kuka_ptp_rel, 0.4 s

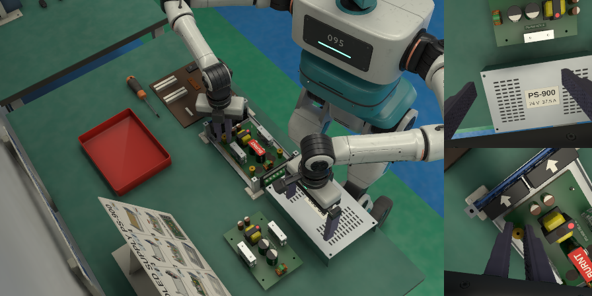R joints 99 46 -103 114 -87 81 37, 408 -183 50, 0 0 -100, -50 86 0, 16. L joints 112 34 -105 84 -72 90 -148, 519 191 167, 0 0 -100, -26 -97 0, 128. Torso joints 299. Base. Camera 1035 475 1267, -40 -43 -81, -65 75 -8

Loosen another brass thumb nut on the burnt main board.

R: PTP_REL {A1 -0.57, A2 -0.01, A3 0.45, A4 0.09, A5 -0.52, A6 0.23, A7 -51.22}
R: GRIP(0.0)
L: PTP_REL {A1 -0.05, A2 -0.02, A3 -0.02, A4 -0.04, A5 -0.02, A6 -0.03, A7 -0.02}
